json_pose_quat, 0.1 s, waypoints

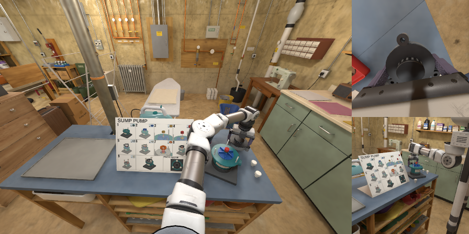R 779 -404 61, -1 -1 -100, -42 -91 1, 106. Base. Camera 259 -1 629, 82 -1 -58, -1 -100 0
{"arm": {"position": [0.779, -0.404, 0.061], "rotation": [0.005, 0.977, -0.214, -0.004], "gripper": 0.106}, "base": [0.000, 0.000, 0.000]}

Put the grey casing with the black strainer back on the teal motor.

{"arm": {"position": [0.770, -0.395, 0.162], "rotation": [0.005, 0.975, -0.221, -0.006], "gripper": 0.097}}
